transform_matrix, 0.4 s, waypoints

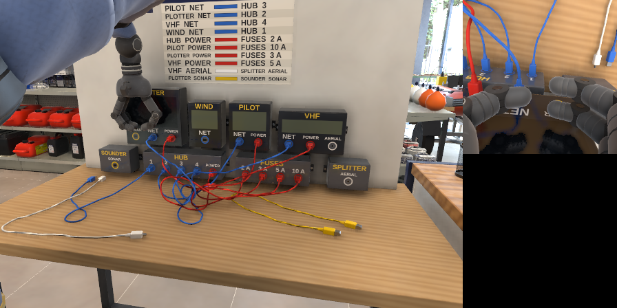R 850 39 186, 9 1 -100, -11 99 0, 18, tips 0 -21 159, 15 19 160, -15 20 160. Base. Camera -103 -538 413, 93 26 -28, 27 -96 0
matrix: -0.990 -0.105 0.089 0.850 -0.105 0.994 0.013 0.039 -0.090 0.003 -0.996 0.186; gripper: 0.018; thumb: 0.000 -0.021 0.159; index: 0.015 0.019 0.160; middle: -0.015 0.020 0.160
base: 0.000 0.000 0.000

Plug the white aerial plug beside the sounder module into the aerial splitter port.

matrix: -0.979 -0.185 0.090 0.836 -0.184 0.983 0.013 0.126 -0.090 -0.004 -0.996 0.137; gripper: 0.017; thumb: 0.000 -0.020 0.159; index: 0.015 0.020 0.160; middle: -0.015 0.019 0.160
